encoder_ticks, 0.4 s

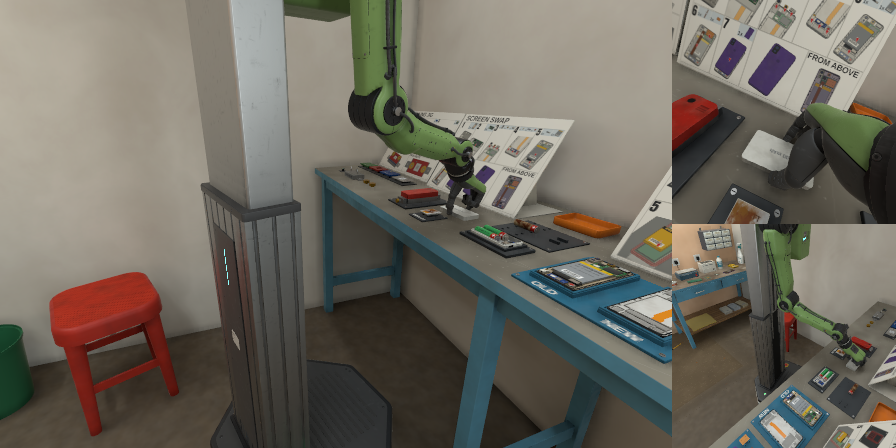R joints 2 -5 72 -35 17, 493 -85 15, 6 26 -96, 97 -23 0, 32, tips 15 14 124, 15 79 125, 7 44 69, -10 40 62. Torso joints 917. Base. Camera -344 -649 319, 54 77 -35, 82 -57 0
2071,1987,2871,1649,2237,32,15,14,124,15,79,125,7,44,69,-10,40,62,917,0,0,2048

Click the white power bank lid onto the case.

2065,1986,2894,1632,2236,17,16,22,123,16,71,124,7,44,67,-10,41,58,917,0,0,2048
